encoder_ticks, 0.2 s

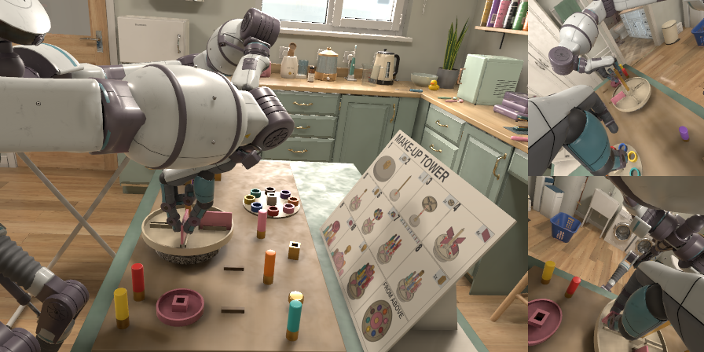R joints 145 32 -108 94 140 -107 -126, 630 -112 950, -9 0 -100, -99 -11 9, 0, tips 22 48 153, 25 68 155, 9 56 78. L joints 125 63 -64 109 118 -82 -31, 638 228 1059, 0 0 -100, -14 99 0, 19, tips 21 -30 153, 23 -86 155, 9 -54 92. Torso joints 283. Camera 907 -739 1343, -19 90 -39, 97 23 7
3700,2407,815,3116,3639,832,618,0,22,48,153,25,68,155,9,56,78,3470,2760,1317,3290,3388,1114,1699,19,21,-30,153,23,-86,155,9,-54,92,283

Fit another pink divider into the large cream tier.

3695,2406,816,3117,3633,831,612,0,25,57,150,26,59,151,9,56,78,3470,2760,1317,3290,3388,1114,1699,20,22,-30,153,23,-86,155,9,-54,92,283
